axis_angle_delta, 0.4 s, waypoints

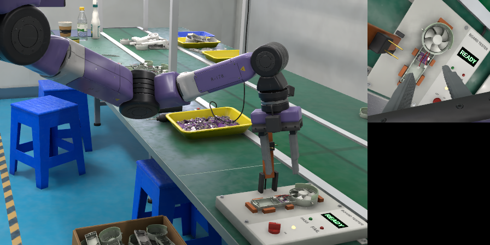R 900 -108 128, 13 -17 -98, 73 -66 21, 52. Camera 237 -1113 623, 36 88 -31, 93 -36 4

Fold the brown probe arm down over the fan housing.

position: 0.2 0.1 1.9; rotation: -0.44 0.43 0.79 17.8
